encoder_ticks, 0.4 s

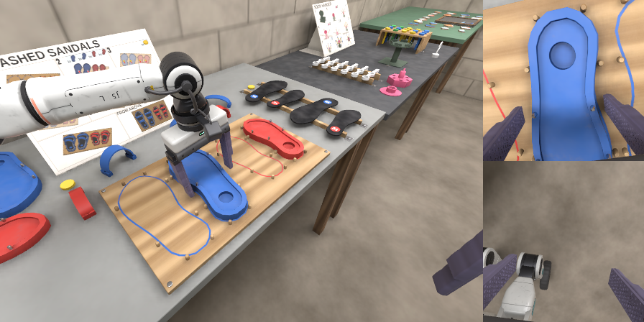R joints 114 67 -97 128 -74 96 -120, 339 -270 120, 0 0 -100, 0 -100 0, 128. L joints 88 44 -87 96 -94 86 -70, 517 204 36, 11 -5 -99, -84 52 -12, 110. Torso joints 283. Base. Camera 151 22 439, 72 20 -66, 26 -96 0
3347,2816,940,3501,1211,3142,688,128,3052,2545,1062,3135,978,3027,1253,110,283,0,0,2048

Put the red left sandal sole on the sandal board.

3347,2816,940,3501,1212,3142,688,128,3105,2558,1095,3146,1022,3092,1274,110,283,0,0,2048
